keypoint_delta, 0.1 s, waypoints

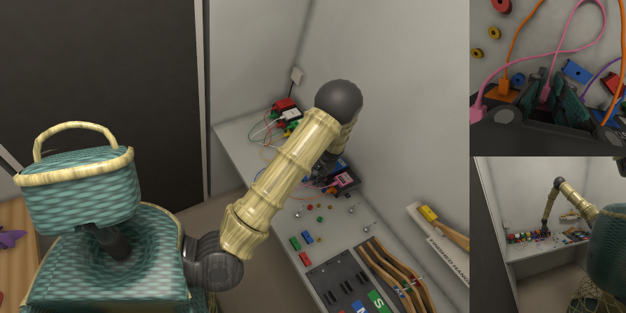R 459 1138 707, 0 100 0, -46 0 89, 16. Base. Camera 1180, 5 81 58, 100 -6 0

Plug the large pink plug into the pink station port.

R504500501492499514507499486 B500500500
